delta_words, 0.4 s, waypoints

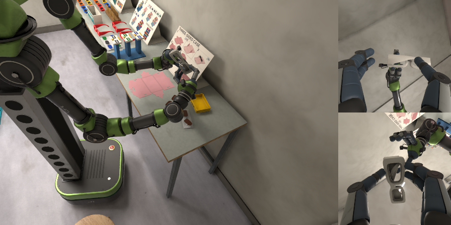R 127 570 757, -1 -8 100, -80 60 4, 38, tips 0 -27 145, 12 28 146, -12 28 146. L 122 581 842, 55 -36 -75, -60 -79 -7, 88, tips 0 53 146, 12 -52 147, -12 -52 147. Base. Camera 949, 6 76 65, 100 -8 0

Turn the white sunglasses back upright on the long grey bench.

R left 14 down 83 near 13 tipnear 24 tipright 1 close 15t500533487i500470487m500470488 L right 0 open 1t500500500i500499500m500500500
